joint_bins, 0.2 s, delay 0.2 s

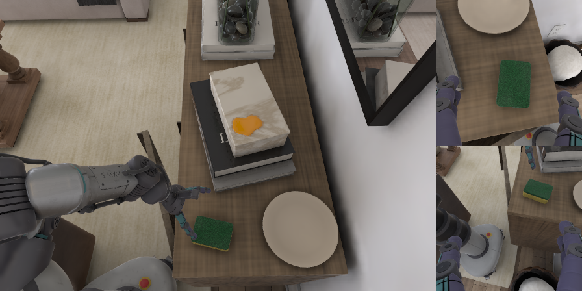R joints 142 34 42 102 -1 -58 4, 298 -47 235, -20 71 -68, 95 30 3, 83, tips 0 -50 96, 8 49 97, -8 49 97. L joints 160 -15 -24 142 -71 36 145, 311 219 145, 58 -11 -80, -20 -98 -2, 83, tips 0 50 96, 8 -49 97, -8 -49 97. Torso joints 209. Camera 361 59 723, -2 49 -87, 100 2 -1

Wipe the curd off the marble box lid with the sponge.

128 128 128 128 128 128 128 255 128 128 128 128 128 128 128 128 128 107 128 132 125 156 137 106 255 128 128 128 128 128 128 128 128 128 128
